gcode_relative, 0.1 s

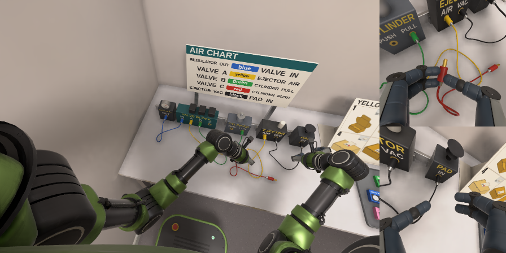R 541 -420 115, 65 -28 -70, 19 -84 51, 40, tips 0 -29 129, 12 28 131, -12 28 130. L 489 -145 83, 49 -33 -81, -60 -80 -3, 5, tips 0 10 126, 12 -12 132, -12 -13 131. Base. Camera 101 15 839, 52 13 -84, 24 -97 0

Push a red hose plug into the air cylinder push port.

T1 G91 G1 X0.0 Y0.0 Z0.0 A0.0 B0.0 C0.0 S39.9
T2 G91 G1 X11.2 Y10.9 Z-3.3 A-0.7 B0.6 C6.6 S0.0
